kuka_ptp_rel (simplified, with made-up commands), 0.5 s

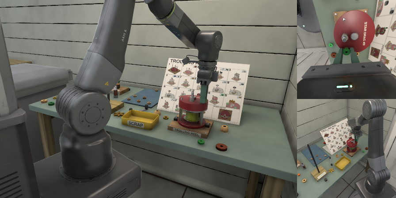R joints 7 32 88 0 60 -114, 519 -127 151, 0 0 -100, 96 29 0, 23. Torso joints 362. Base. Camera -208 -483 417, 70 63 -33, 67 -74 2

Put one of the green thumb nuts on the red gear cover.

PTP_REL {A1 0.04, A2 -0.05, A3 0.11, A4 0.06, A5 -0.11, A6 64.36}
GRIP(0.4)
